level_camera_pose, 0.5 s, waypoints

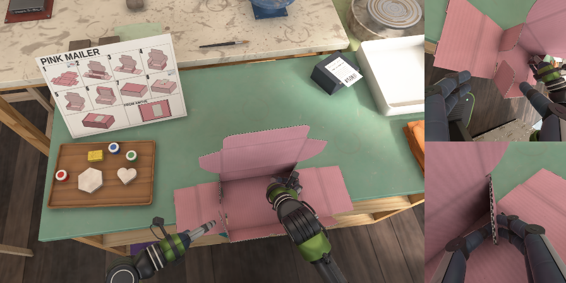R 216 943 312, 34 72 60, 87 0 -50, 0, tips 0 -5 144, 12 8 146, -12 9 145. L -62 867 145, 52 72 46, 71 -66 24, 78, tips 0 48 146, 12 -47 147, -12 -47 147. Base. Camera 1828, -3 90 44, 100 3 0
R554736328534572560587500450000t500500500i500500500m500500500 L485717286552572546571434524078t500500500i500500500m500500500 B500500500

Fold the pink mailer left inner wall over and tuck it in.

R553741327533574558587500450000t500528482i500477488m500475488 L473743277551542575536410526080i500499500m500499500
